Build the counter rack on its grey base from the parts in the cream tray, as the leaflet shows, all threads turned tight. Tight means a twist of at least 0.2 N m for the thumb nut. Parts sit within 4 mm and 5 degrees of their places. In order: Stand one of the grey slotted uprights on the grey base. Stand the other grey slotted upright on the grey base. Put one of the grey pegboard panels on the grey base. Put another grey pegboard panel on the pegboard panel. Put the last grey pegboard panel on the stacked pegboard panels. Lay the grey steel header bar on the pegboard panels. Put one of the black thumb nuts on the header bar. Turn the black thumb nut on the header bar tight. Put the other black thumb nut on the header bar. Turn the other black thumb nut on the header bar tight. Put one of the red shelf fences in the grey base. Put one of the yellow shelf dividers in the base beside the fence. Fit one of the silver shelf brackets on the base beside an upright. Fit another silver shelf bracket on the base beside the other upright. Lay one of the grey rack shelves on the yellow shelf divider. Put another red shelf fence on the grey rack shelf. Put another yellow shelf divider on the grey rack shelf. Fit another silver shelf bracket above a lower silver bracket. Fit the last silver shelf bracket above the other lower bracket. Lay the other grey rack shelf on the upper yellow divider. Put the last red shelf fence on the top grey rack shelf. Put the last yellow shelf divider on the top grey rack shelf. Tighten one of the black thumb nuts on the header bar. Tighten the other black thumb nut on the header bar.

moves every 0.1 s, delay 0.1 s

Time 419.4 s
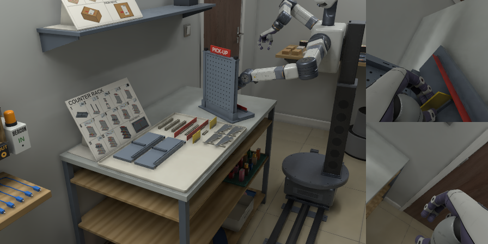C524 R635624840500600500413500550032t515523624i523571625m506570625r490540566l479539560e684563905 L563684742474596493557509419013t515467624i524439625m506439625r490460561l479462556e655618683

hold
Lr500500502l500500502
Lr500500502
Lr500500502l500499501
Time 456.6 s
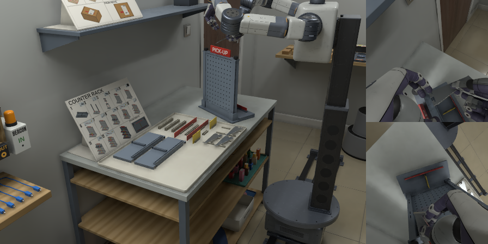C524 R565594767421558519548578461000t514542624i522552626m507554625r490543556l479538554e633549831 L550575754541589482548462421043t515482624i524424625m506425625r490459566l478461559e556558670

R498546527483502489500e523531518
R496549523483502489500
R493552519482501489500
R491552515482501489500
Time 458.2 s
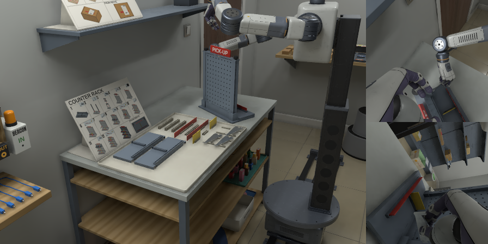C524 R552663778465583456568489427000t514542624i522552626m507554625r490543556l479538554e625599817 L550575754541589482548462421043t515482624i524424625m506425625r490459566l478461559e556558670

hold
hold
R500500500
hold
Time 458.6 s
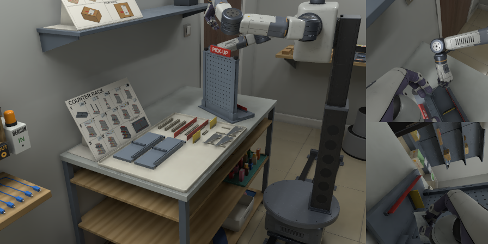C524 R550664777466583455568489427000t514542624i522552626m507554625r490543556l479538554e623599815 L550575754541589482548462421043t515482624i524424625m506425625r490459566l478461559e556558670

hold
hold
R499501499499500500500
R499501498
R498501497
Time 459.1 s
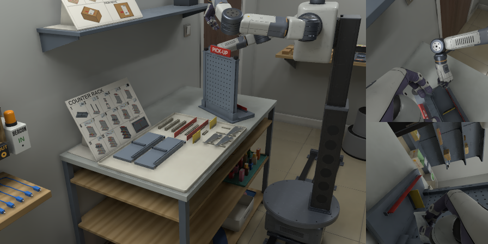C524 R550664777466582455568489427000t514542624i522552626m507554625r490543556l479538554e623600815 L550575754541589482548462421043t515482624i524424625m506425625r490459566l478461559e556558670

R497500498
R497500498
R497499500
R497499501
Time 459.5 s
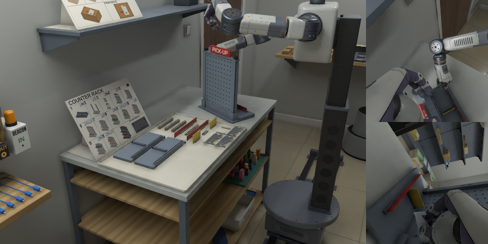C524 R549664776466582455568488427000t514542624i522552626m507554625r490543556l479538554e622600813 L550575754541589482548462421043t515482624i524424625m506425625r490459566l478461559e556558670

R498500501500501500500
R500500498500504500500e505498507
R502500496500506500500
R502500495500507500500
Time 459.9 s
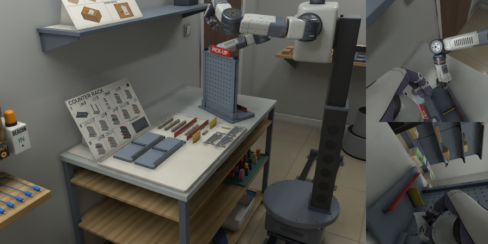C524 R549664776464582456565488425000t514542624i522552626m507554625r490543556l479538554e622600813 L550575754541589482548462421043t515482624i524424625m506425625r490459566l478461559e556558670

R501500495499506500500
R501500495499506500500
R500500495500506500500
R500500495500505500500
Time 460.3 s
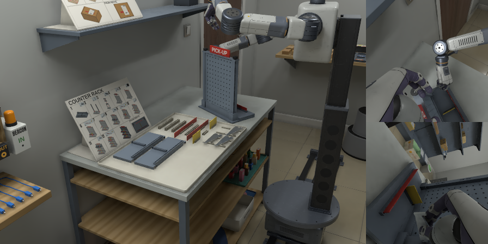C524 R550664774461582459559488420000t514542624i523552626m507554625r490543556l479538554e626600818 L550575754541589482548462421043t515482624i524424625m506425625r490459566l478461559e556558670

R499500500500499500500
hold
hold
hold
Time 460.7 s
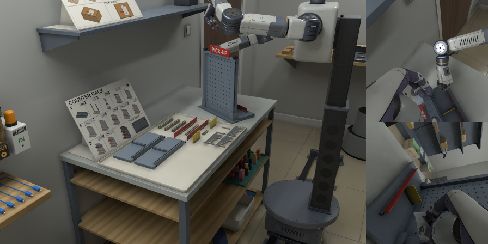C524 R550664774461582459559488420000t514542624i523552626m507554625r490543556l479538554e627600818 L550575754541589482548462421043t515482624i524424625m506425625r490459566l478461559e556558670

hold
hold
hold
hold
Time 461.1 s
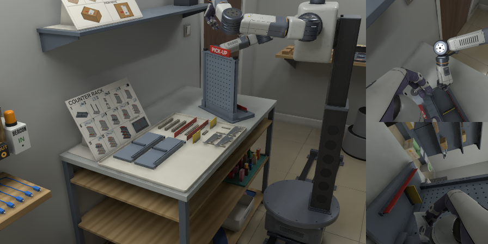C524 R550664775461582459559488420000t514542624i523552626m507554625r490543556l479538554e627600818 L550575754541589482548462421043t515482624i524424625m506425625r490459566l478461559e556558670

R500500501500499500500
R500500505500493500500
R501500509501488500500
R501500508501490500500
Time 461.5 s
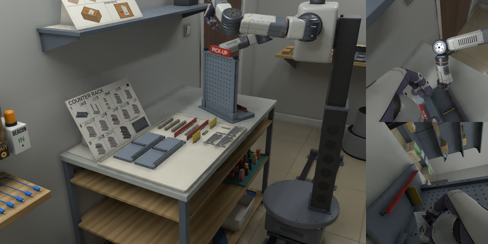C524 R550664776463582457563488423000t514541624i523552626m507554625r490543556l479538554e626600817 L550575754541589482548462421043t515482624i524424625m506425625r490459566l478461559e556558670

R501500504
hold
hold
hold
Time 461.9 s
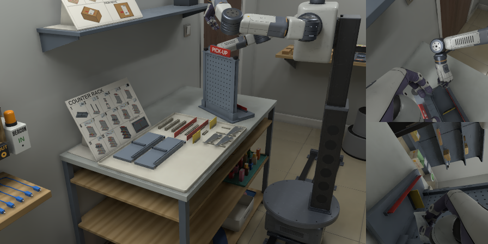C524 R550664777466583455568489427000t514541624i523552626m507554625r490543556l479538554e623599814 L550575754541589482548462421043t515482624i524424625m506425625r490459566l478461559e556558670

hold
R499500499
R499500498499500500500
R498500497
R498501498
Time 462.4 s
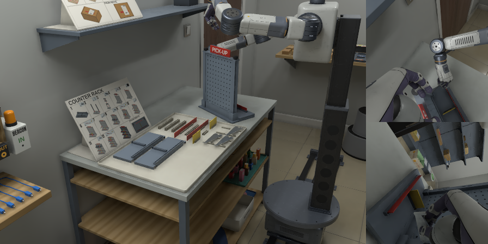C524 R550664777466583455568488427000t514541624i522552626m507554625r490543556l479538554e623599814 L550575754541589482548462421043t515482624i524424625m506425625r490459566l478461559e556558670

R497500498
R497500498
R497500499
R497500501500501500500
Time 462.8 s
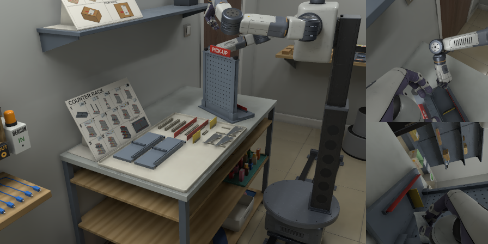C524 R549664776466582454568488428000t514541624i522552626m507554625r490543556l479538554e621599812 L550575754541589482548462421043t515482624i524424625m506425625r490459566l478461559e556558670

R499500500500503500500
R501500497500506500500
R502500496500507500500
R502500496500506500500
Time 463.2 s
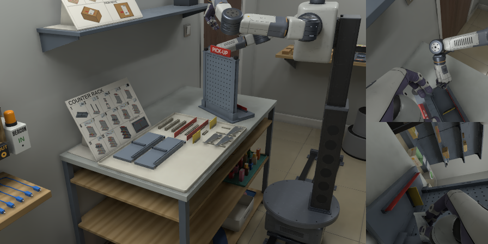C524 R549664775465582456565488425000t514542624i522552626m507554625r490543556l479538554e622600814 L550575754541589482548462421043t515482624i524424625m506425625r490459566l478461559e556558670

R502500496500506500500
R502500496500506500500
R501499496499506500500
R501499496499505500500e506498508
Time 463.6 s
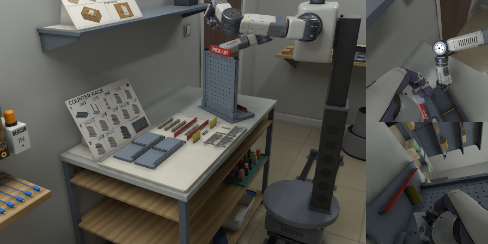C524 R549664774461583459558488420000t514542624i522552626m507554625r490543556l479538554e627601818 L550575754541589482548462421043t515482624i524424625m506425625r490459566l478461559e556558670

R501500496500505500500e506498507
R501500496500505500500
R499500497500504500500
R498501497
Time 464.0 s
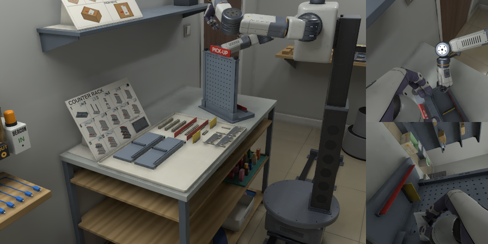C524 R549664772458582462553488416000t514542624i522552626m507554625r490543556l479538554e629601820 L550575754541589482548462421043t515482624i524424625m506425625r490459566l478461559e556558670

R498503498
R499505499
R500506499
R501506499
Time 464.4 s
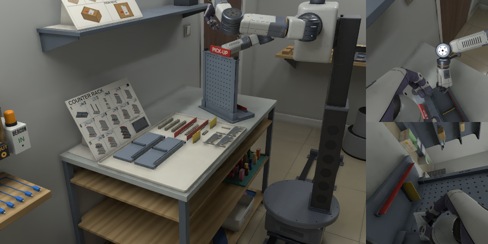C524 R549665772458582463551488415000t514542624i522552626m507554625r490543556l479538554e629601820 L550575754541589482548462421043t515482624i524424625m506425625r490459566l478461559e556558670

hold
hold
hold
Rt505526488i497486494m498488494l500499500
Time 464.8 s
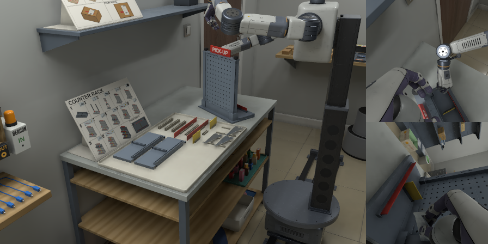C524 R549666771458582463551488415000t514542624i522552626m507554625r490543556l479538554e629602819 L550575754541589482548462421043t515482624i524424625m506425625r490459566l478461559e556558670

Rt502509497i499495498m499496498l500500501
Rt500499500i501501500m501501500l500501500
Rt501497500i501503500m501503500l500501500
Rt500495500i500506501m501505500
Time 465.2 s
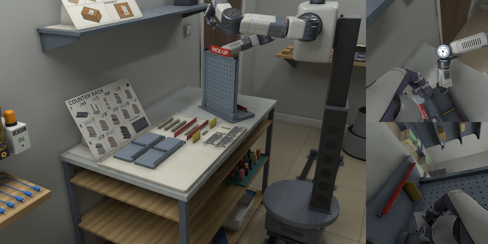C524 R549666771458582463551488415000t514539625i523554626m507556625r490543556l479539554e629602819 L550575754541589482548462421043t515482624i524424625m506425625r490459566l478461559e556558670

Rt501492500i500511501m500508500r500498504l501500502
Rt501494500i501506499m499505500r500499504
Rt501497500i501502499m499501500r500498507
Ri501499499l500500502
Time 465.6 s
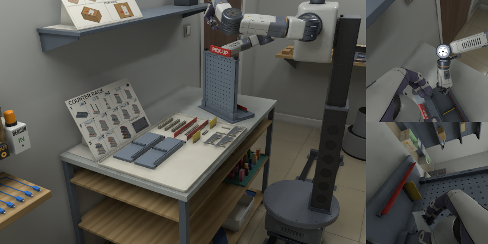C524 R549666771458582463551488415014t515532624i523562626m506562625r490541560l479539556e629602819 L550575754541589482548462421043t515482624i524424625m506425625r490459566l478461559e556558670

Rr500500504
Ri500499500r500500502l500500502
Rr500500502
Rr500500502l500500502
hold
R500499500r500500501 Lt500498500i499501500
R501497501 Lt500492500i499504500m500503500r500500499l501500499
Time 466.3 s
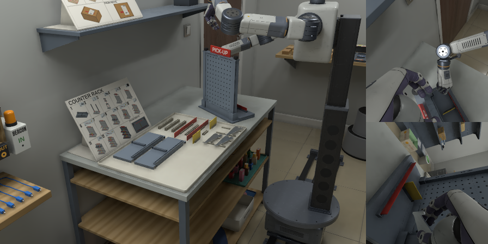C524 R549666771458582463551488415013t515532625i523561626m506561625r490540566l478539559e629602819 L550575754541589482548462421043t515482624i524424625m506425625r490459566l478461559e556558670

R504493504 Lt500498500i500501500m500501500r500501500l501500500
R506488506 Lt500492499i500505500m500504500r500500499l500500499
R508484507 L501500499t500503500i501500500m500500501r500500501l500500501
R509483508 L501501496499501501500
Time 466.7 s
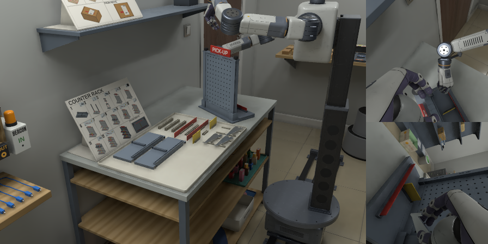C524 R550664773457582463551488415013t515532625i523561626m506561625r490540566l478539560e631601822 L550575754541589482548462421035t515477624i524427625m506427625r490460565l479461559e556558670

R508485507 L499504489498502503500i500498500
R506489505 L496508479496504504500
R503493502 L492513468494507506500
Re500494503 L488517458492510506500
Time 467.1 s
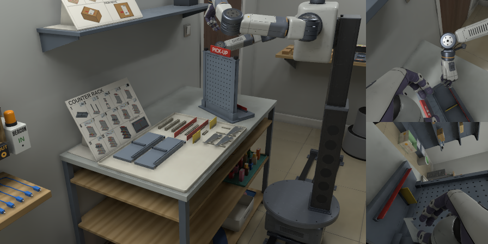C524 R554658775457582463551488415013t515532625i523561626m506561625r490540566l478539560e635598826 L550576750538590479547461421039t515480624i524426625m506426626r490460566l479461560e556558667

L486522454492513506500
L484526453492516505500
L484529456492518503500
L484530460493520501500
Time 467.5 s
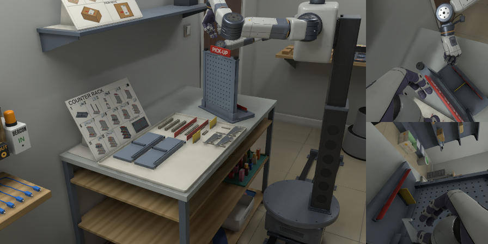C524 R554657775457582463551488415013t515532625i523561626m506561625r490540566l478539560e634597827 L543586730524589462535456417039t515480624i524426625m506426626r490460566l479461560e556563652

L485530465495520499500e502511478
L486531469496520497500
L488531471497520496500
L491531474498520495500
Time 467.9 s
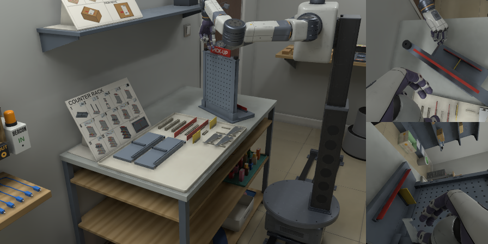C524 R554657776458582463551488415013t515532625i523561626m506561625r490540566l478539560e634597827 L538596717515586452514450415039t515480624i524426625m506426626r490460566l479461560e556567646

L492530476499520495500
L494530478499520494500
L495529480500520494500
L497529481500520493500
